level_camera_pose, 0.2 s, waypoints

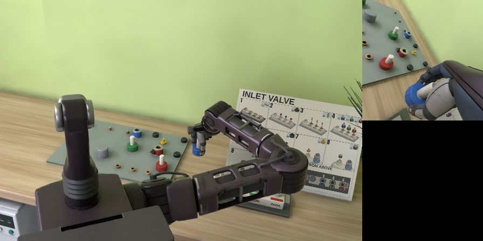R 92 734 1074, 0 100 0, -27 -1 96, 33, tips 13 16 104, 21 61 105, 5 61 105, -8 36 47, -18 35 43. Base. Camera 877, 2 51 86, 100 -5 0
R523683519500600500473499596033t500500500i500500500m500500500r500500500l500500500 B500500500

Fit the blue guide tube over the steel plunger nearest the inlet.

R536683513500600500485500599018t502521495i498489498m500490497l501499501
